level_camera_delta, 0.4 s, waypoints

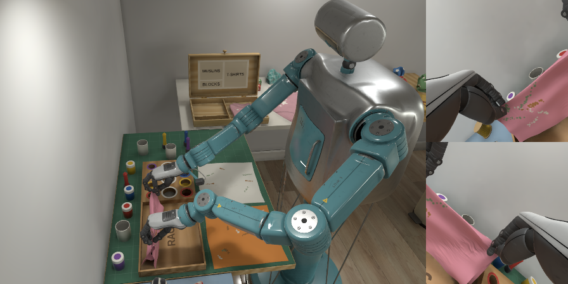R -170 816 809, -34 94 -5, -93 -34 -14, 0, tips 11 53 117, 20 37 120, 4 65 123. L -149 810 608, -34 94 -5, 93 34 14, 0, tips 15 -39 124, 21 -54 125, 4 -54 125. Base. Camera 1696, 2 59 81, 100 -4 0

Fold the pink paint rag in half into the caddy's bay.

R520523503t509520488i498485491m500494498 L520523503t501494498i499504498m500502499
